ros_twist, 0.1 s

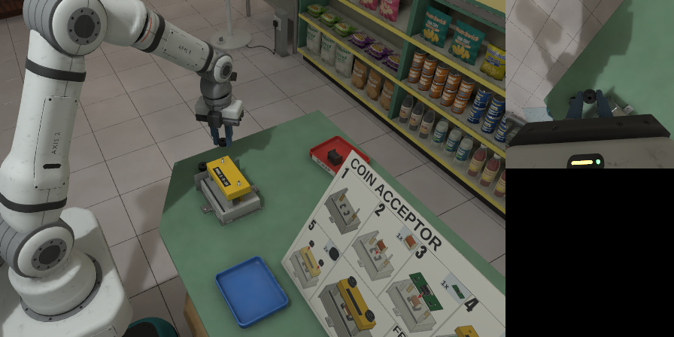R 530 176 73, 1 0 -100, 72 -70 0, 24. Base. Camera 195 -640 807, 33 64 -69, 87 -49 -4

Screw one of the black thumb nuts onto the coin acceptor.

twist: {linear: {x: -0.034, y: -0.058, z: 0.183}, angular: {x: 0.00, y: -0.01, z: -0.17}}
gripper: {position: 0.017}
cmd_vel: {linear: {x: 0.000, y: 0.000}, angular: {z: 0.00}}
